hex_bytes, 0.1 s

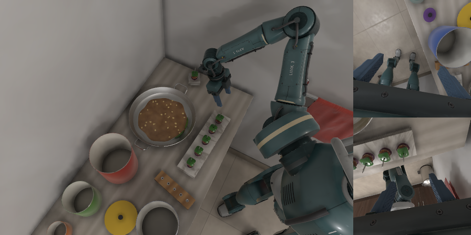R 205 880 550, 35 91 -22, 55 -1 83, 66. L 27 780 -73, 0 100 0, -42 0 91, 110. Base. Camera 1083, 0 89 46, 100 -1 0

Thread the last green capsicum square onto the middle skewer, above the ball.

done
